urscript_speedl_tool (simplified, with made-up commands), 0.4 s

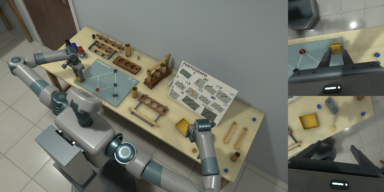R 286 1330 537, 0 100 0, 38 0 -93, 128. L -493 1479 1161, 0 100 0, -83 0 56, 39. Base. Camera 1534, 0 83 55, 100 0 0

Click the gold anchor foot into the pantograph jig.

right: speedl(in_tool([0.000, 0.000, 0.000, 0.00, 0.00, 0.00]), a=5)
right: rq_move(0)
left: speedl(in_tool([0.000, 0.000, 0.005, 0.00, 0.00, 0.00]), a=5)
left: rq_move(255)
set_base([0.000, 0.000, 0.000])
